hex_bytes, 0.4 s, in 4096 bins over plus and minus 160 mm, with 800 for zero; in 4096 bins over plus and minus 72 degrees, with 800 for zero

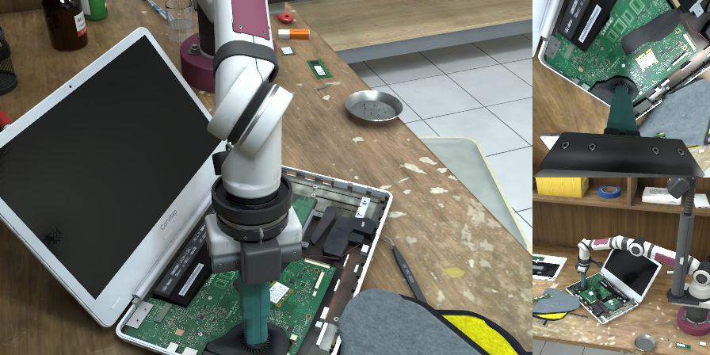R -9 500 384, 1 99 -10, 97 1 23, 0. Camera 528, 0 62 78, 100 0 0

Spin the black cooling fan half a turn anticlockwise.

7F77FD8018007F92D5FFA
